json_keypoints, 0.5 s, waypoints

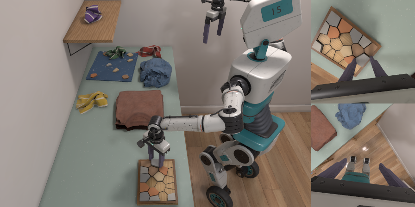R 369 -29 374, 0 0 -100, 0 -100 0, 128. L 157 656 41, 0 0 -100, 100 2 0, 54. Base. Camera -342 1168 1060, 52 -53 -67, -71 -70 0
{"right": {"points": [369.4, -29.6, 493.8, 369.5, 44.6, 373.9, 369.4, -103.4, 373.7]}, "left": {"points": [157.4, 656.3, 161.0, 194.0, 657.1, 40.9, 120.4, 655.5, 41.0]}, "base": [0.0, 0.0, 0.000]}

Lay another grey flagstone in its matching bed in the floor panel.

{"right": {"points": [369.4, -29.8, 493.5, 369.5, 44.5, 373.7, 369.3, -103.5, 373.4]}, "left": {"points": [158.4, 656.8, 153.8, 190.1, 657.4, 33.8, 126.3, 656.1, 33.9]}, "base": [0.3, -0.1, 0.000]}
